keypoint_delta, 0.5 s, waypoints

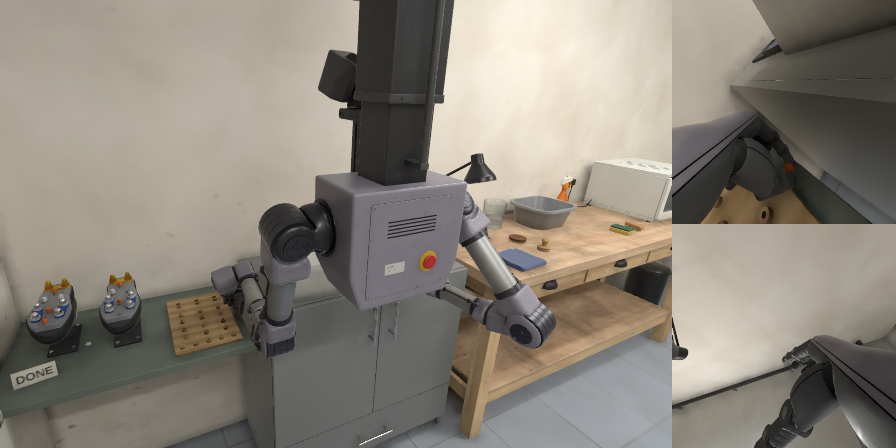R 388 428 1221, 64 -68 36, -74 -41 54, 96, tips 15 -12 123, 26 105 124, 5 106 125, -16 106 122, -40 102 103. L -326 790 1195, 0 100 0, 4 0 -100, 2, tips 14 -34 124, 21 -59 126, 5 -44 67, -12 -41 60, -27 -38 54. Base. Camera 813, 1 34 94, 100 -3 0

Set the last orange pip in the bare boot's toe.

R500500500 L449478481502499507491499496t501494498i500506498m500500501r500500501l500500501 B500500500
